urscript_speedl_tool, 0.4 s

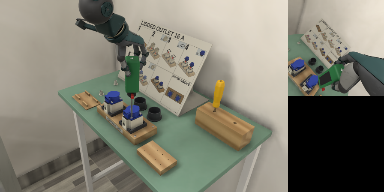R -36 339 683, 1 100 5, 69 -4 72, 36, tips 2 23 122, 26 72 125, 7 76 125. Base. Camera 608, 0 54 84, 100 -1 0

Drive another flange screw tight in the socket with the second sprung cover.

speedl(in_tool([0.001, 0.001, -0.015, 0.00, 0.00, 0.00]), a=5)
rq_move(198)
set_thumb([0.000, 0.000, 0.000])
set_index([0.000, 0.000, 0.000])
set_middle([0.000, 0.000, 0.000])
set_base([0.000, 0.000, 0.000])
